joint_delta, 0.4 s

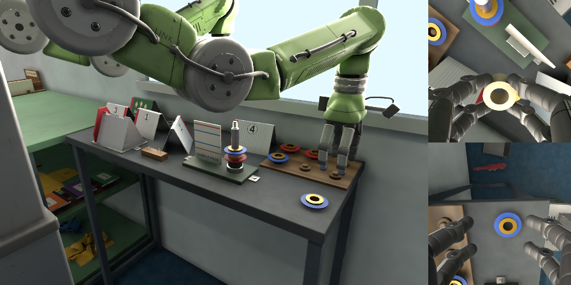R joints 21 -29 76 56 133 131 -72, 431 -332 106, 0 0 -100, -100 -7 0, 59, tips 19 -37 147, 18 37 147, -18 37 147, -18 -37 147. L joints -23 -6 63 60 67 -156 43, 480 25 173, 0 0 -100, -68 74 0, 15, tips 19 16 146, 18 -16 146, -18 -16 146, -18 16 146. Torso joints 817. Base. Camera -160 -495 384, 70 61 -38, 65 -76 -3

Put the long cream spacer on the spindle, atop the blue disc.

R500501499500500499500501t500500500i500501500m500501500r500499500 L374444624421474531729485t500494498i500508497m500508497r500493498 B500500500
